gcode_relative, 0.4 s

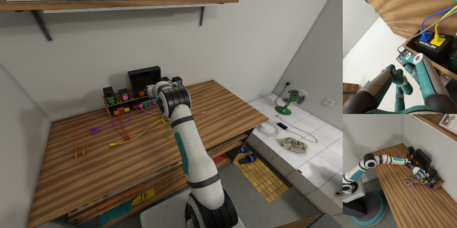R 831 -234 179, 42 -84 -35, 91 40 15, 30, tips 0 28 100, 20 -6 146, 12 17 147, -12 16 147, -19 -6 146. Base. Camera 19 153 735, 67 -30 -68, -41 -91 0

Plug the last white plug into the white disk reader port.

G91 G1 X-0.3 Y13.4 Z-21.4 A18.8 B2.6 C-4.3 S29.9
